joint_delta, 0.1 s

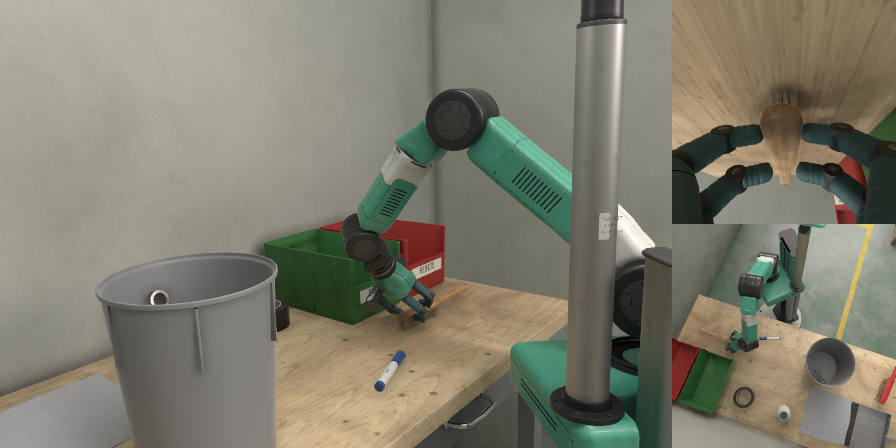R joints -55 43 101 -46 56 45, 453 293 35, 42 -45 -79, 74 68 0, 28, tips 18 -23 131, 18 21 131, -18 18 131, -18 -18 131. Torso joints 801. Camera -724 483 488, 98 -3 -21, -4 -100 -6

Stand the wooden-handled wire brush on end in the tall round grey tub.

R500500500500500500501t500498500i500500500m500495500r500505500
